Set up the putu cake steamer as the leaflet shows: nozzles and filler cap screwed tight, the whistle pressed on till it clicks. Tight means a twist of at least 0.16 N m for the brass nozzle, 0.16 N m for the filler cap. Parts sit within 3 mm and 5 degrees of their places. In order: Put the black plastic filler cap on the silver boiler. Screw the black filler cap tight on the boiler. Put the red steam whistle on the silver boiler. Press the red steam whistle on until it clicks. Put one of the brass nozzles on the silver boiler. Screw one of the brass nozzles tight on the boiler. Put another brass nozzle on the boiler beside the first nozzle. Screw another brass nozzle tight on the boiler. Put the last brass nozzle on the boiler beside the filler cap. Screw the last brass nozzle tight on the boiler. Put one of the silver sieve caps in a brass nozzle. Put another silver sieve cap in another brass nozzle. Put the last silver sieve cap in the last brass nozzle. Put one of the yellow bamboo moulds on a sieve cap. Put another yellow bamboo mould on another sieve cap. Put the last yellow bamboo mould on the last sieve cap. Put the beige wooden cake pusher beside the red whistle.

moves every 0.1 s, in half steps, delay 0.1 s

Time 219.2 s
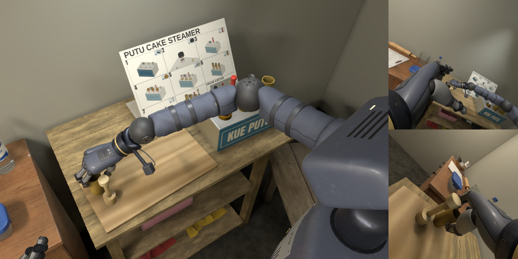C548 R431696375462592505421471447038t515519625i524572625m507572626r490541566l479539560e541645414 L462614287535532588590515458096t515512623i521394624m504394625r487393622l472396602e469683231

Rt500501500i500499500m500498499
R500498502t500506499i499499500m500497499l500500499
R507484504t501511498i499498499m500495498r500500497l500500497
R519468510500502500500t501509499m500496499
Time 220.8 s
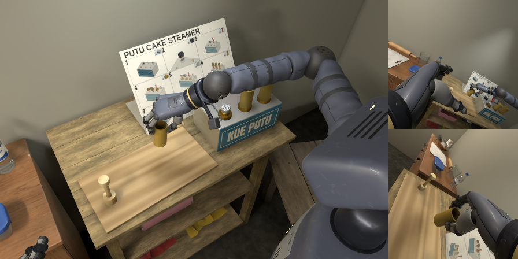C548 R481668404470594514406474479035t515520624i524570625m506570625r490541557l478541552e589632434 L462614287535532588589515458096t515512623i521394624m504394625r487393622l472396602e469683231

R586462549499518496500e591484492
R586462551499518496500e591482486
R586462551499520496500
R586464549499520496500
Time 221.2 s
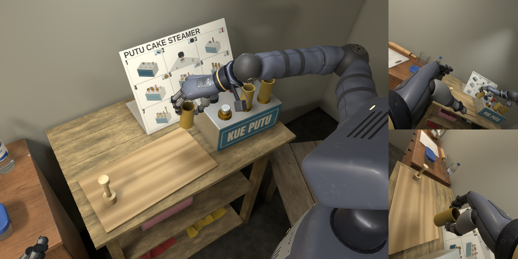C548 R500660415474595517403475493035t515520624i524570625m506570625r490542556l478542551e610629432 L462614287535532588589515458096t515512623i521394624m504394625r487393622l472396602e469683230

R586468549499518494500
R586472549499518494500
R579484547499518496500
R567498539497518497500
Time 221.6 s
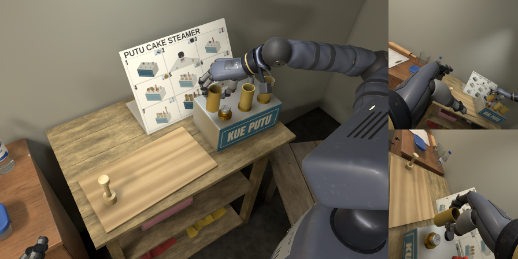C548 R520653426480596520403478507035t515520624i524570625m506570625r490542556l478542551e628630426 L462614287535532588589515458096t515512623i521394624m504394625r487393622l472396602e469683230

R543512527497514495500
R522522513499508496500
R507518504
hold
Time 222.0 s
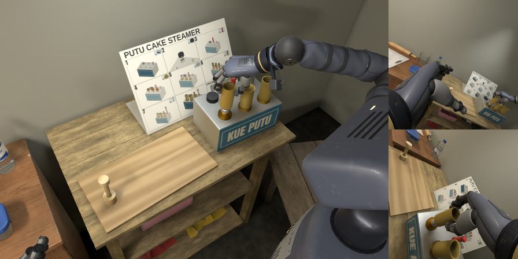C548 R528657431484597520403481516035t515520624i524570625m506570625r490542556l478542551e638632422 L462614287535532588590515458096t515512623i521394624m504394625r487393622l472396602e469683230

hold
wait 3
R498498500
hold
hold
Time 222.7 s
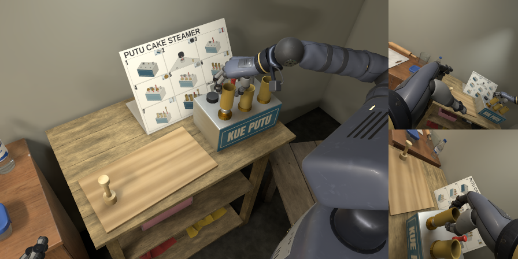C548 R528657431484597520403481516035t515520624i524570625m506570625r490542556l478542551e638632421 L462614287535532588590515458096t515512623i521394624m504394625r487393622l472396602e469683230

hold
R500506500501500498500t499511498m501496499r500501500
R498512500505500497500
R498514500
R500514500
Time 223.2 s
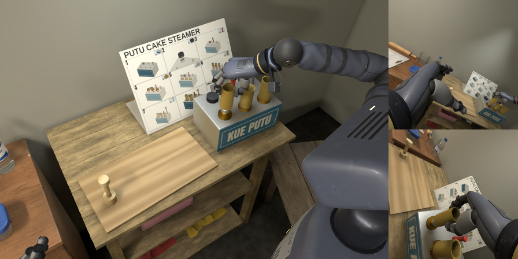C548 R528658431485596522403482516035t514520624i524570625m506570625r490543556l478542551e637632422 L462614287535532588590515458096t515512623i521394624m504394625r487393622l472396602e469683230

R502516500
R502516500
R500516500500500498500
R500516500
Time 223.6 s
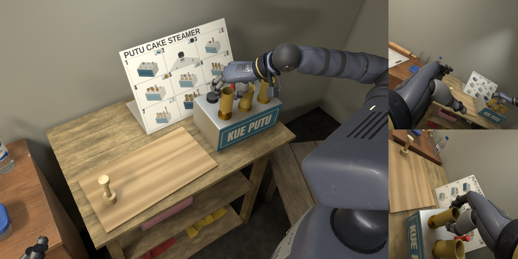C548 R528661431485596522403482516035t514520624i524570625m507571625r490543556l478542551e638632421 L462614287535532588590515458096t515512623i521394624m504394625r487393622l472396602e469683230

R500516498
R500514498t502511498m500495499
R500510500
R500506500
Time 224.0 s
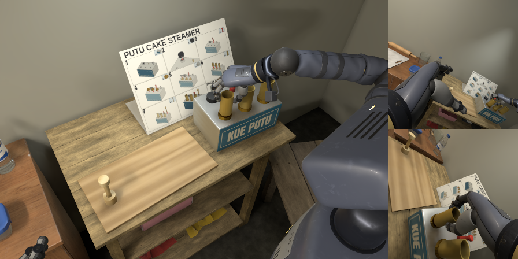C548 R528665431486597522403483516035t514520624i524570625m507571625r490543556l478542551e638632421 L462614287535532588590515458096t515512623i521394624m504394625r487393622l472396602e469683230

R500504500
hold
hold
hold
Rt501509499
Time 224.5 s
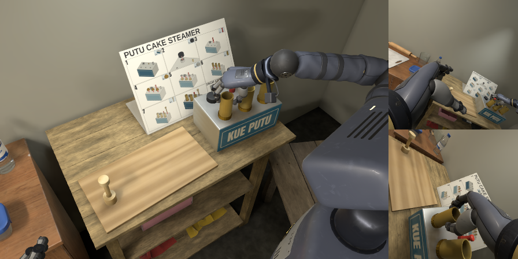C548 R528666431486597522403482516035t515520624i524570625m507570626r490543556l478542551e638633421 L462614287535532588590515458096t515512623i521394624m504394625r487393622l472396602e469683230

Rt500504500i500498500m500498500
R500498500t500501500i500500501m500500501
Rt500499500i500502500m500502500
Rt500498500i500503500m500503500
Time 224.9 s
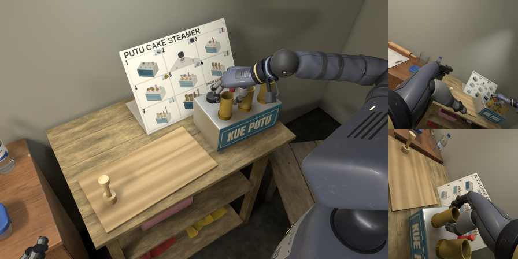C548 R528665431486597522403483516037t515519625i524571626m507571626r490543556l478542551e638633421 L462614287535532588590515458096t515512623i521394624m504394625r487393622l472396602e469683230

Rt500496499i500504499m500504499
Rt500493500i500508500m500509500r500499502l500499501
Rt500495500i500507500r500500504l501497503
Rr500499503l500499504
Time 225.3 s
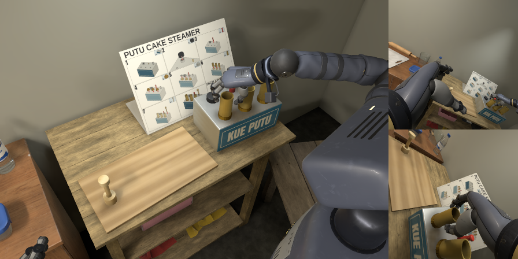C548 R528665431486597522403483516049t514514624i524577625m507578626r490542557l478541551e638633421 L462614287535532588590515458096t515512623i521394624m504394625r487393622l472396602e469683230

Rm500501499r500498506l500499503
R500490500l500501504
R500472500r500500503l501499504
R493450496t501506500i500495500m500495500r500500503l501499504
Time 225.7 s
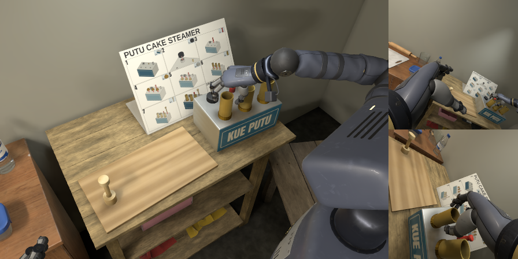C548 R528664431486597522403483516053t514512624i524580625m507581625r490540563l478540556e638632421 L462614287535532588590515458096t515512623i521394624m504394625r487393622l472396602e469683230

R480434484500496502500t501505500
R459444469499490502500t500505500
R435472452499486504500t500503500e441480529
R420498441499482506500t500509499i499496499m499496499r500500498l500501498
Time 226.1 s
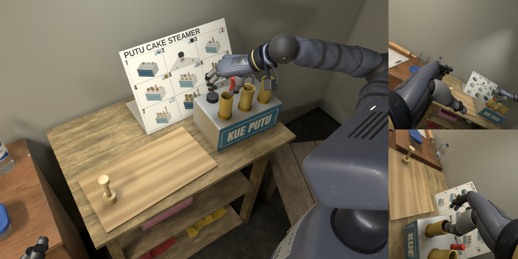C548 R521652426484596521402481511043t515517624i524575625m507576625r490540566l479539559e631630425 L462614287535532588590516458096t515512623i521394624m504394625r487393622l472396602e469683230

R417510438498478507500t500502500i500498500m500498500r500500501l501500500
R419518437498478507500t500499500i500501500m500500501r500500501l500500501
R419520439499478506500i500502501m500502501
R419522437499478504500i500501500m500501500
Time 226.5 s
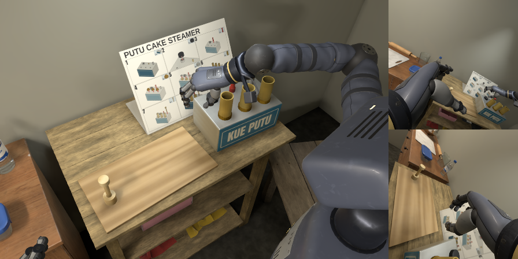C548 R503655412476596517403477495039t515520624i524574625m507574625r490540566l479539560e615628431 L462614287535532588590515458096t515512623i521394624m504394625r487393622l472396602e469683231

R419524437499480504500e412496511
R419522439501480504500
R419520439501478504500
R419522439500478502500
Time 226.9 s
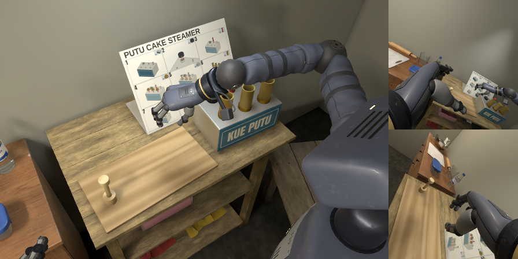C548 R484660398472595513405475480041t515519624i524575625m506575625r490540566l478539560e595627434 L462614287535532588590515458096t515512623i521394624m504394625r487393622l472396602e469683231

R419522439501480504500
R419524439501480504500e409508483
R419522439502478501500e412504478
R419522439502478500500e406504469
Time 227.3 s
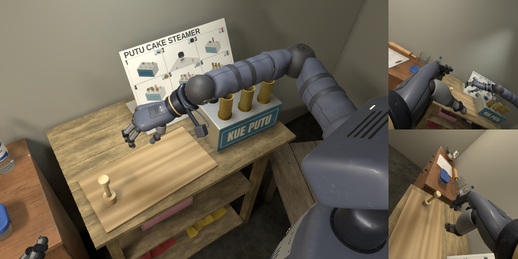C548 R466665385469595508410474465041t515519624i524575625m506575625r490540566l478539560e574629431 L462614287535532588590515458096t515512623i521394624m504394625r487393622l472396602e469683230

R419524439501480498500e411506464
R425524444501480496500 Le500502498
R432524451502480493500
R447522461501484494500
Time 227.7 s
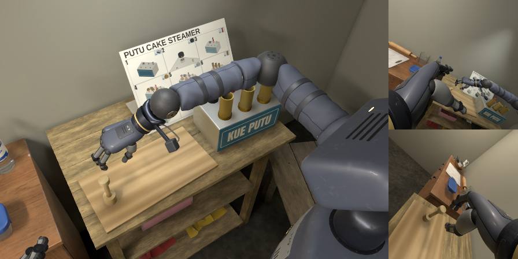C548 R449670372471596505416477450041t515519624i524575625m506575625r490540566l478539560e554630423 L461614287535532588590515458096t515512623i521394624m504394625r487393622l472396602e469683230

R470526476499488494500
R485516489499492496500
R495506497
hold
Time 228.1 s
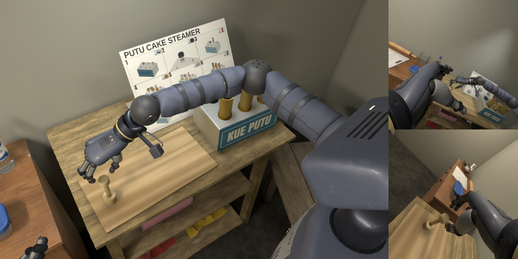C548 R443675367475597502420481443041t515519624i524575625m506575625r490540566l478539560e544632417 L462614287535532588590515458096t515512623i521394624m504394625r487393622l472396602e469683230

hold
hold
R498512500
R498526500
R500532500
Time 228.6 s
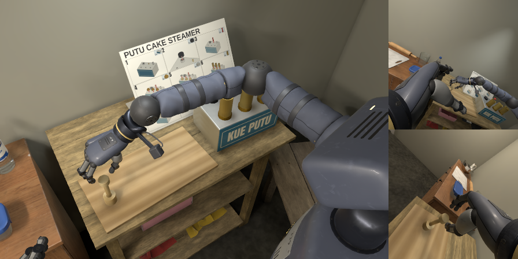C548 R442675367475597502420480443041t515519624i524575625m506575625r490540566l478539560e544633417 L462614287535532588590515458096t515512623i521394624m504394625r487393622l472396602e469683230

R502530500t500504500i500496500m500496500
R502522500t500505500i500495500m500495500
R500514502t500505500m500495500
R500506502t500504500i500495500m500495500
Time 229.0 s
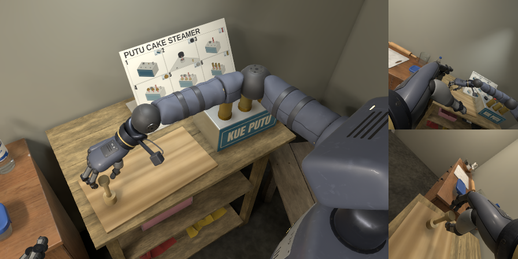C548 R442682367475597502420481443035t515522624i524572625m506572625r490540566l478539560e544637417 L462614287535532588590515458096t515512623i521394624m504394625r487393622l472396602e469683230

Rt500504500i500495500m500495500
Rt500504500i500495500m500495500
Rt500501500i500495500m500495500
Rt500503499i500499499m500499499
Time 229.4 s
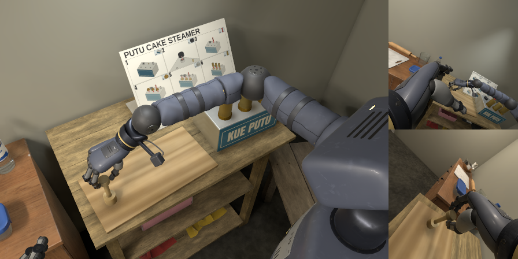C548 R442683367475597502420480443026t515525625i524566625m506567625r490540566l478539560e544637417 L462614287535532588590515458096t515512623i521394624m504394625r487393622l472396602e469683230

Rt501511497i499496498m500496498r500500498l501500498
R500498500t502519495i499494498m500494497r500500497l501500497
R500480500t502519495i499492498m499492497
R502458501r500500497l501500497
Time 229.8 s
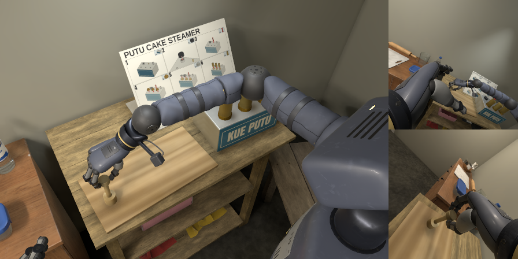C548 R442683367475597502420481443024t515527624i524566625m507566625r490540565l479539558e544637417 L462614287535532588590515458096t515512623i521394624m504394625r487393622l472396602e469683230

R516440515500500502500t501517495i498491498r500500497
R534434531501502504500m500491497l501500498e540464527
R555442550501506504500r500500497l500500498
R569458565503508503500
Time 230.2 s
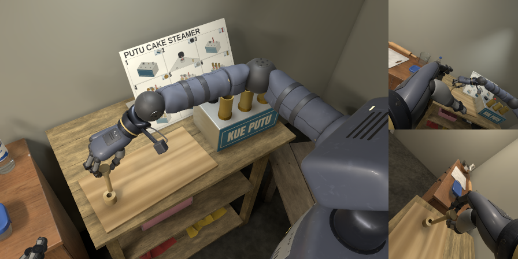C548 R446671370473596503420480444023t515528624i523566625m506565625r490540561l479539555e548631420 L461614287535532588590515458096t515512623i521394624m504394625r487393622l472396602e469683230

R575466570503510503500m500492497r500501497l500500498
R577470570503512503500e596486539
R577472570503512503500r500501498l500501498e594486531
R577472570502512501500e594492524
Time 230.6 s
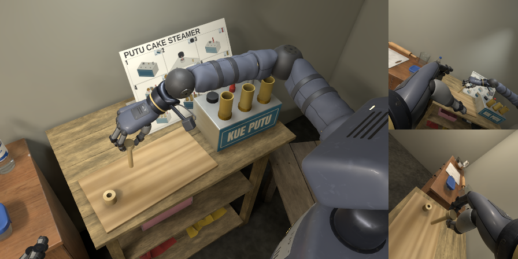C548 R462663385470595507416478450023t515528624i523566625m506565625r490541558l479539553e567628429 L462614287535532588590515458096t515512623i521394624m504394625r487393622l472396602e469683230

R575472572504514499500e591490517
R575474572504514499500r499501499l500501499e591490511
R575472570503512497500
R575472570503512495500
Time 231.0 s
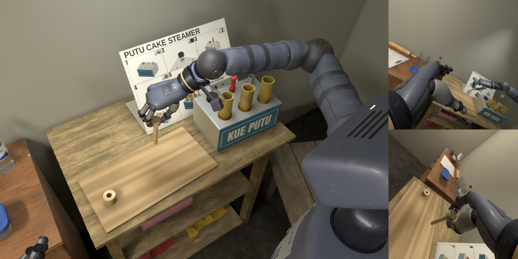C548 R479656401470595513412478458023t515528624i523566625m506565625r490541557l479540552e588626433 L462614287535532588590515458096t515512623i521394624m504394625r487393622l472396602e470683230

R575472570503514495500t500517495r500501499l500501499
R575472570503514497500
R575472570503512497500
R575472570503512495500
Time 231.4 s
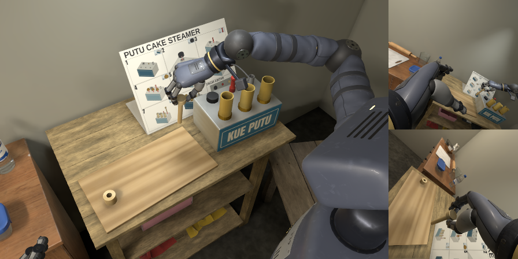C548 R496650417474595518408481467023t515528624i523566625m506565625r490542556l478542551e606626433 L462614287535532588590515458096t515512623i521394624m504394625r487393622l472396602e469683230

R573472573503514495500
R573472573503514495500
R575472570503512495500
R575472570501512498500
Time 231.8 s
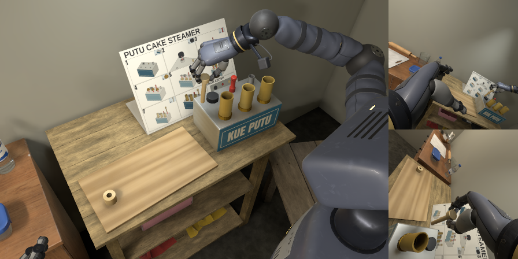C548 R513644433479595522404484476023t515528624i523565625m506565625r490543556l478542550e620627429 L462614287535532588590515458096t515512623i521394624m504394625r487393622l472396602e469683230

R575472572501514498500
R575474572501514496500
R575474572497512495500
R574476575493512496500
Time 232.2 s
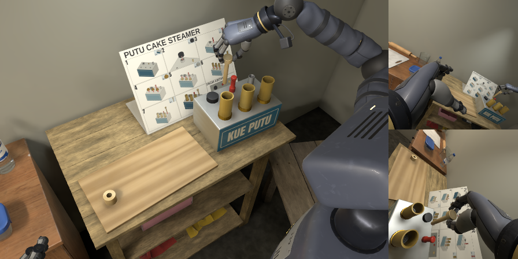C548 R530638449483595525402486485023t515528624i523565625m506565625r490543556l478542550e630629426 L462614287535532588590515458096t515512623i521394624m504394625r487393622l472396602e469683230

R576486574491512498500
R575500572489512498500
R564522561487512499500
R546540546489510498500
